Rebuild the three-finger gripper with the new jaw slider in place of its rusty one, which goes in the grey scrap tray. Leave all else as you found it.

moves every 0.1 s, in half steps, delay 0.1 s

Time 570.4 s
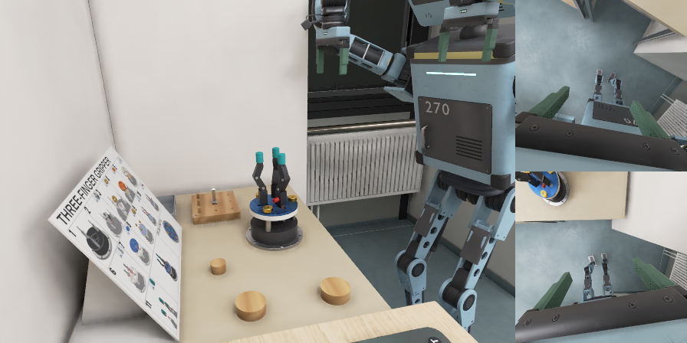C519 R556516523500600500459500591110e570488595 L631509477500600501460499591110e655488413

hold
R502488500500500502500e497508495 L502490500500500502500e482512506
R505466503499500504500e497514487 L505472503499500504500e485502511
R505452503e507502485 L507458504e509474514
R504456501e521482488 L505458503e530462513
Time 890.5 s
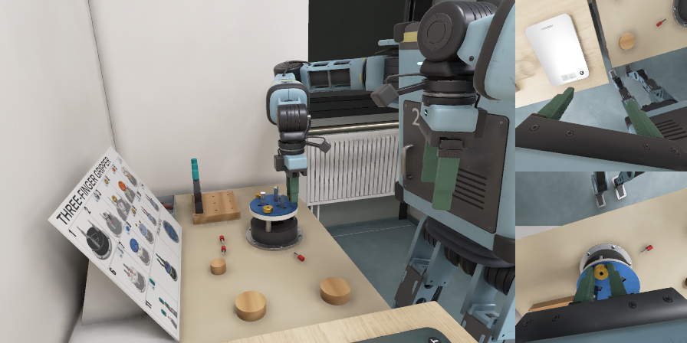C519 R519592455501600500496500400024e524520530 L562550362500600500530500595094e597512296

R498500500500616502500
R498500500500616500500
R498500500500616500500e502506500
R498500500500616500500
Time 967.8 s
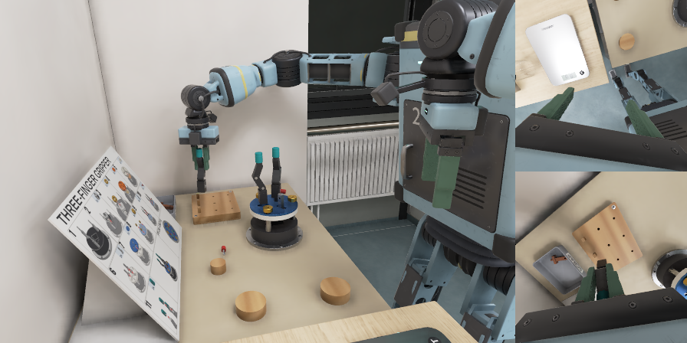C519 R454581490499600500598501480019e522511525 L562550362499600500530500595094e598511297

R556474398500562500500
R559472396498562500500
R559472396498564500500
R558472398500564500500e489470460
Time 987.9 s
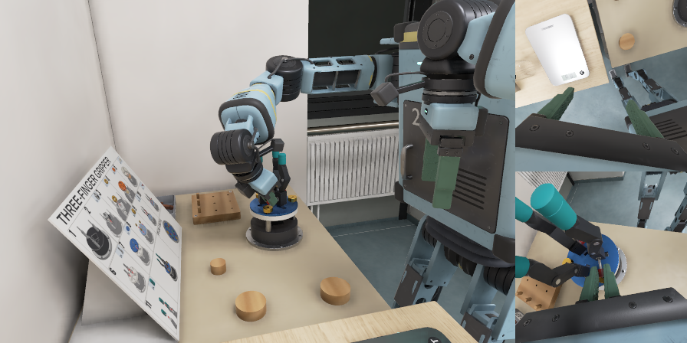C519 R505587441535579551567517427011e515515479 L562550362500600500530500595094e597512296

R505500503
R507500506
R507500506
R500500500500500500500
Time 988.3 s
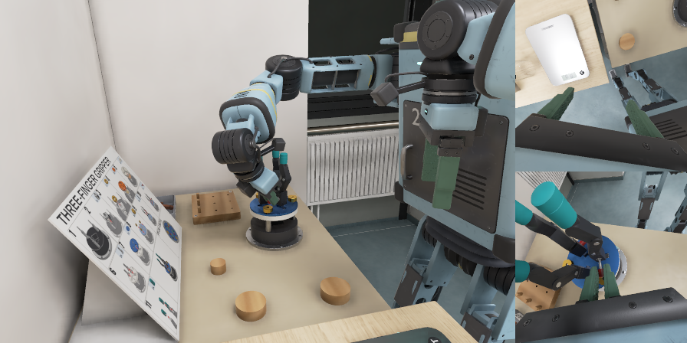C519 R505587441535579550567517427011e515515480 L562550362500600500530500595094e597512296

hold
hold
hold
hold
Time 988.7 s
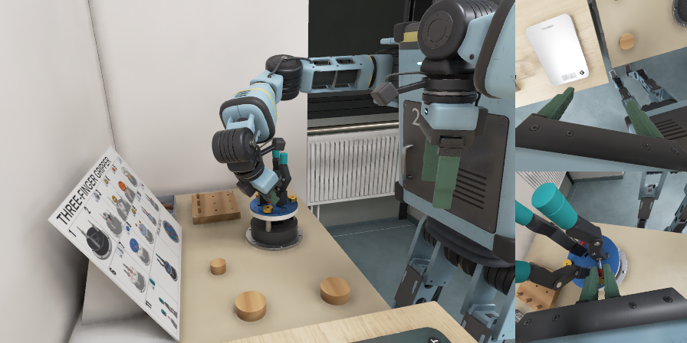C519 R505586441535579550567517427011e515515480 L562550362500600500530500595094e597512296

hold
hold
R502502500502500498500
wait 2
R502500502
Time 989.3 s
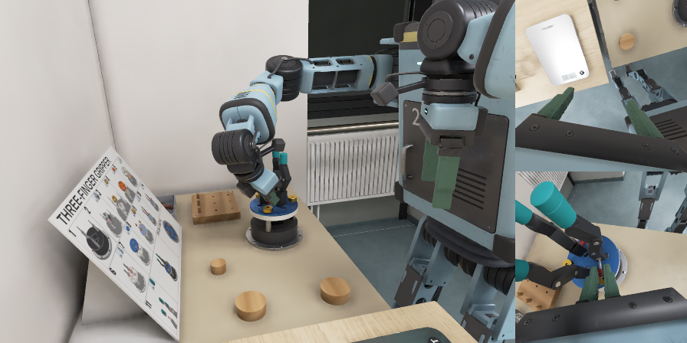C519 R505587441535578551567517428011e515515479 L562550362500600500530500595094e597512296

hold
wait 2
R495500497
R488500491
R490502491
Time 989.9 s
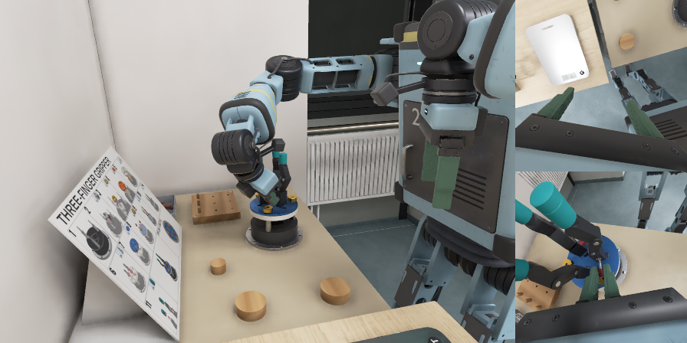C519 R505587441535578551567517427011e515516478 L562550362500600500530500595094e597512296

R495504495498500502500
R498504500
hold
hold
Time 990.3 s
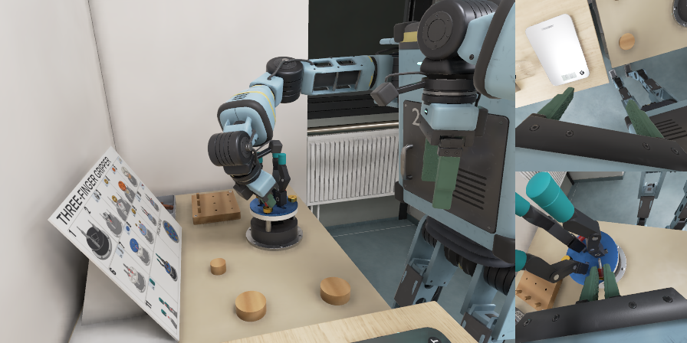C519 R504587440535579550567517427011e515516478 L562550362500600500530500595094e597512296

hold
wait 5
R502500500
R505500503
R507500506
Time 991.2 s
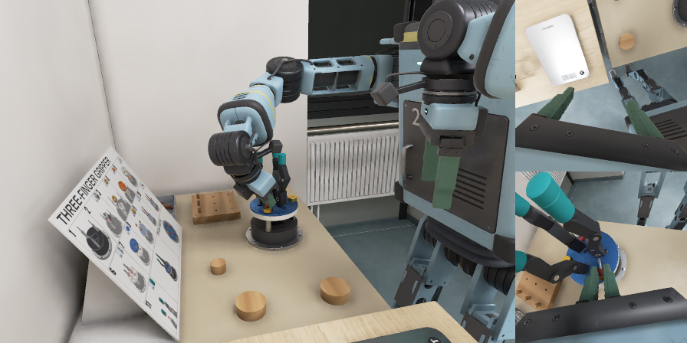C519 R504587440535579550567517427011e515516478 L562550362500600500530500595094e597512296

R505500505
R503500503
R503500503
R505500505
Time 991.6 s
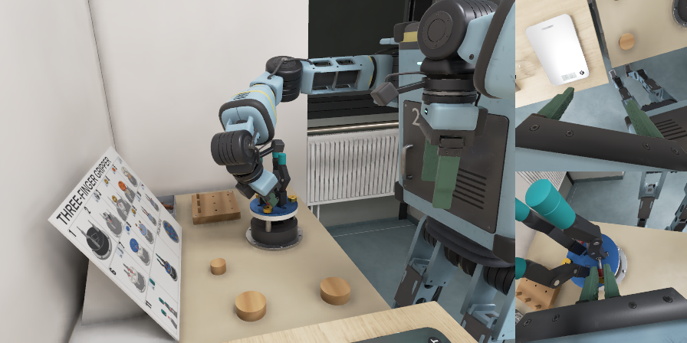C519 R505587441535579550567517427011e515516479 L562550362500600500530500595094e597512296

R505500505
R507500506
R509502506
R507502506
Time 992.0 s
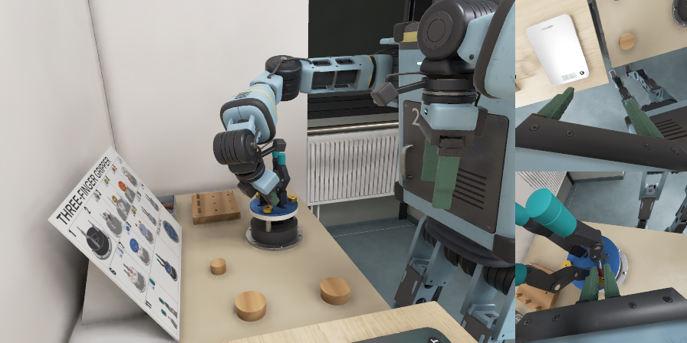C519 R506587442535579550567517427011e515515481 L562550362500600500530500595094e597512296

R505500505
R505500503
hold
hold
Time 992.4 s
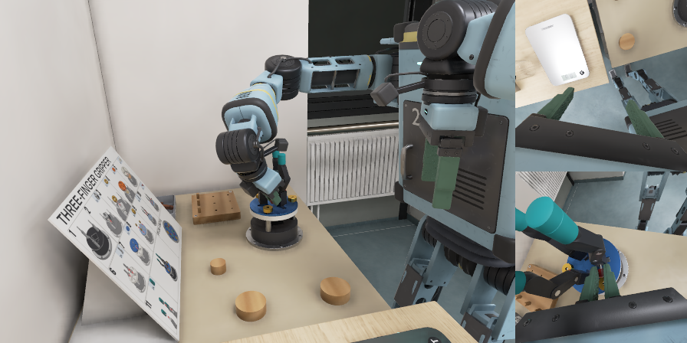C519 R507587443535579550567517427011e515515482 L562550362500600500530500595094e597512296

hold
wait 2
R500502500
hold
hold
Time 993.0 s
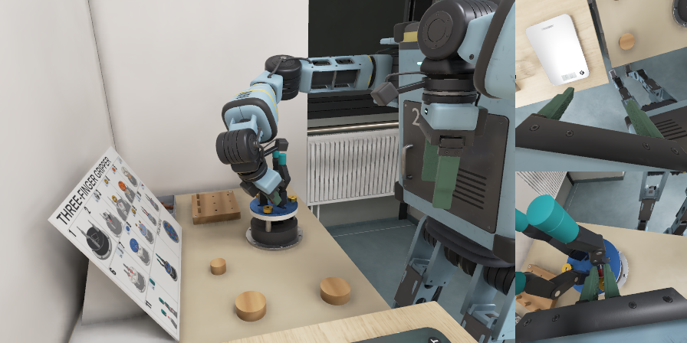C519 R507587443535579551567517427011e515515482 L562550362500600500530500595094e597512296

hold
R500502498500500500515
R500502498500500500507
hold
hold
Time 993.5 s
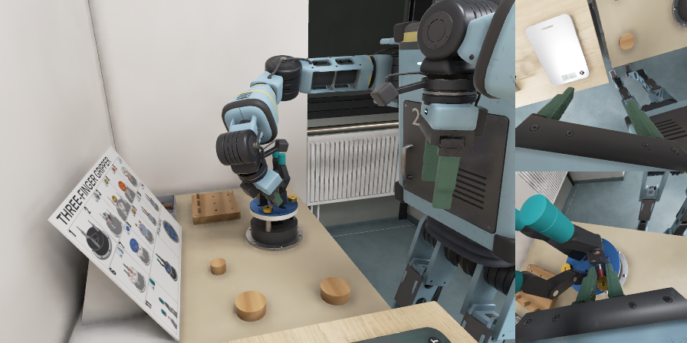C519 R507588443535579551567517427018e515515482 L562550362500600500530500595094e597512296

R496500499
R489502493
R490502490500500500491
hold
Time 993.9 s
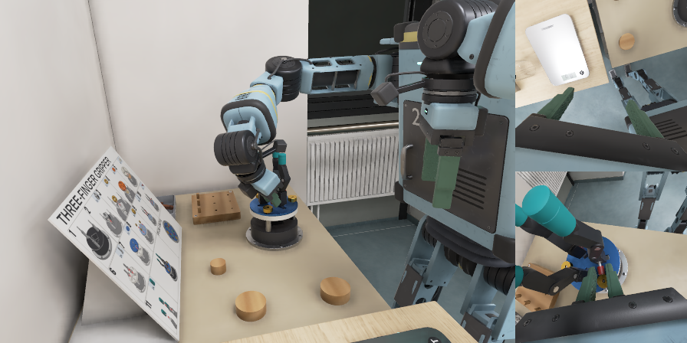C519 R506588442535579551567517427012e515515481 L562550362500600500530500595094e597512296

hold
hold
R500500502
R503500505
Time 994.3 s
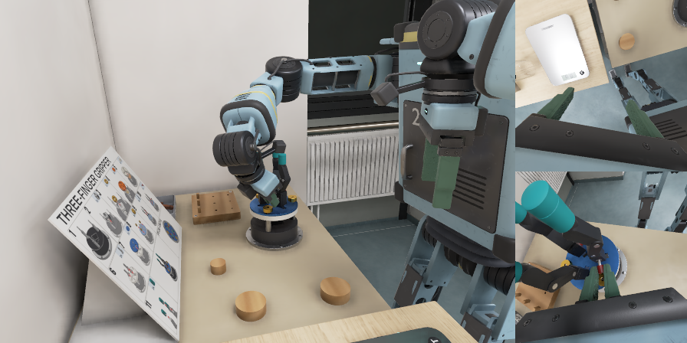C519 R506588441535579551567517427011e515516480 L562550362500600500530500595094e597512296

R507500506
R508500508
R508500508
R508500508
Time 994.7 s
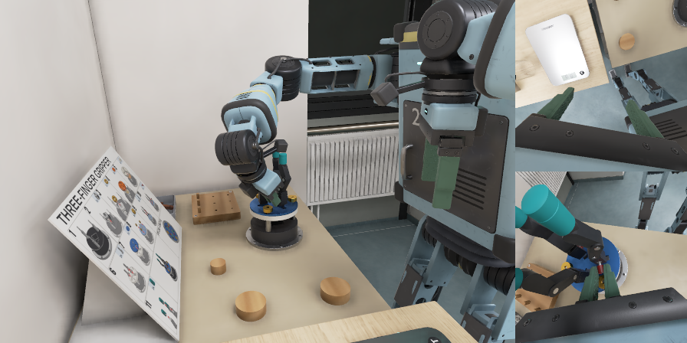C519 R507588443535579550567517427011e515515482 L562550362500600500530500595094e597512296

R508502508
R507502506
R505502505
hold
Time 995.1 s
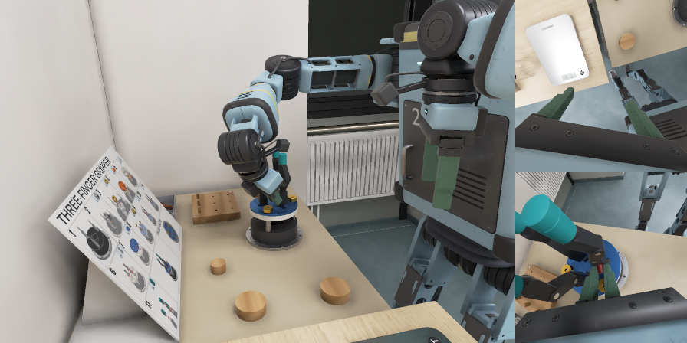C519 R508588443535579550567517427011e515515483 L562550362500600500530500595094e597512296

R503502503
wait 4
R505502505
hold
hold
hold
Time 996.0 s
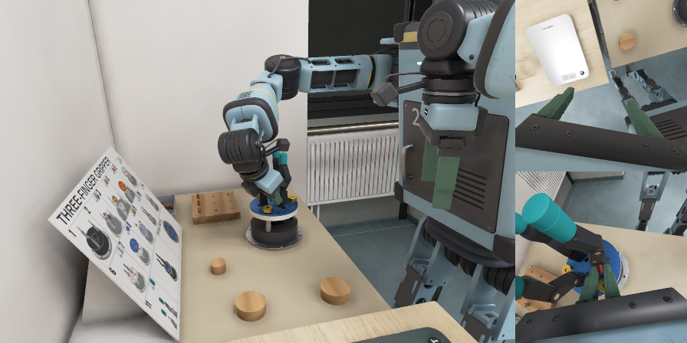C519 R508587444534579550566517427011e515515483 L562550362500600500530500595094e597512296

hold
hold
R505502505
R507502506
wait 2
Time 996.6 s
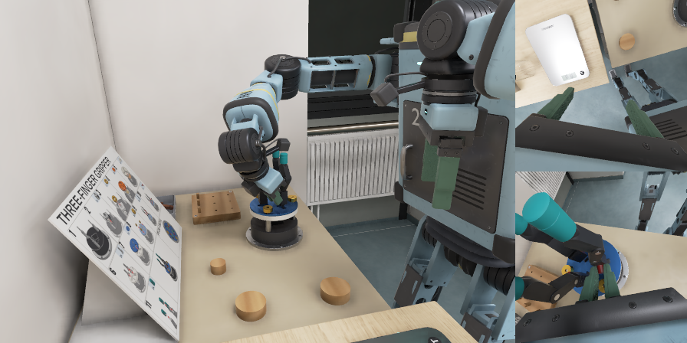C519 R508587444534579550567517427011e515515483 L562550362500600500530500595094e597512296

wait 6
R503502503
R502502500500500500513
hold
R502502500
hold
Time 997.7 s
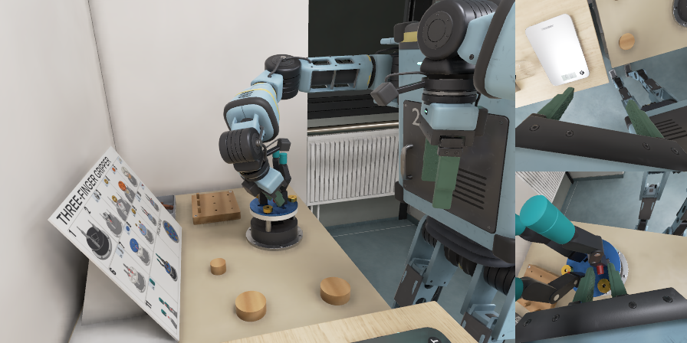C519 R508588443534580550567517427024e515515483 L562550362500600500530500595094e597512296

R500498500
R494488492
R486476482
R473452467496498501500
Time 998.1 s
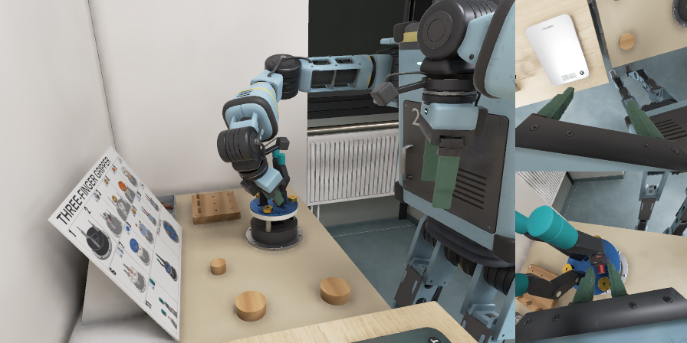C519 R506585442534579550567517427024e515514481 L562550362499600500530500595094e597512296

R459430456487496503500
R444414457468490513500
R438410465450484523540
R440412474446482529540
